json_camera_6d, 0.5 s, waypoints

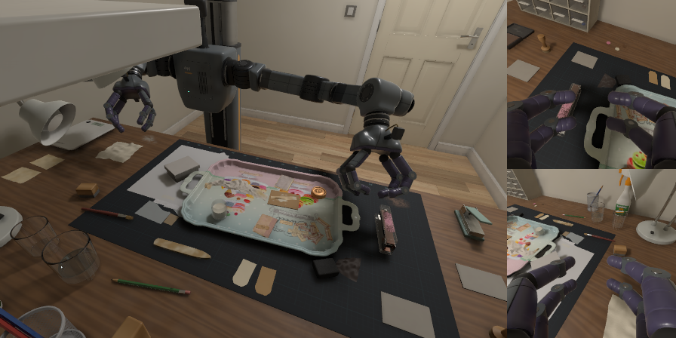R -404 -147 797, 12 94 -31, -99 8 -15, 53, tips 22 -36 176, 22 36 176, -22 36 176, -22 -36 176. L 292 70 588, -11 98 -16, -99 -12 -5, 46, tips 22 33 156, 22 -32 156, -22 -32 156, -22 33 156. Camera 506, 3 -81 -59
{"right": {"position": [-0.404, -0.147, 0.797], "rotation": [0.117, -0.326, -0.938, -0.986, 0.076, -0.149], "gripper": 0.053, "thumb": [0.022, -0.036, 0.176], "index": [0.022, 0.036, 0.176], "middle": [-0.022, 0.036, 0.176], "ring": [-0.022, -0.036, 0.176]}, "left": {"position": [0.292, 0.070, 0.588], "rotation": [0.073, -0.150, -0.986, -0.991, -0.121, -0.055], "gripper": 0.046, "thumb": [0.022, 0.033, 0.156], "index": [0.022, -0.032, 0.156], "middle": [-0.022, -0.032, 0.156], "ring": [-0.022, 0.033, 0.156]}}

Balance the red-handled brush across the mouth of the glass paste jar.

{"right": {"position": [-0.404, -0.147, 0.797], "rotation": [0.116, -0.326, -0.938, -0.986, 0.075, -0.149], "gripper": 0.052, "thumb": [0.022, -0.036, 0.175], "index": [0.022, 0.036, 0.176], "middle": [-0.022, 0.036, 0.176], "ring": [-0.022, -0.036, 0.176]}, "left": {"position": [0.324, 0.079, 0.576], "rotation": [-0.128, -0.282, -0.951, -0.968, -0.171, 0.181], "gripper": 0.046, "thumb": [0.022, 0.033, 0.156], "index": [0.022, -0.032, 0.156], "middle": [-0.022, -0.032, 0.156], "ring": [-0.022, 0.033, 0.156]}}
